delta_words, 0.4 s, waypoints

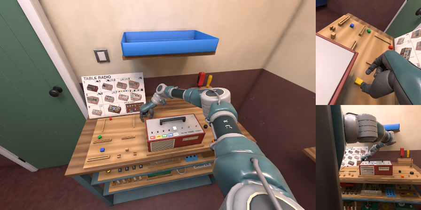R -75 560 512, -5 97 -22, -99 -7 -11, 11, tips 15 28 124, 15 65 125, 7 44 74, -10 40 66, -22 39 59. Base. Head -31 40. Camera 631, 0 64 77, 100 0 0

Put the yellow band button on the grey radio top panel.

R right 1 down 18 near 4 cw 2 open 4t500497500i500502500m500500500r500500500l500500500 B500500500
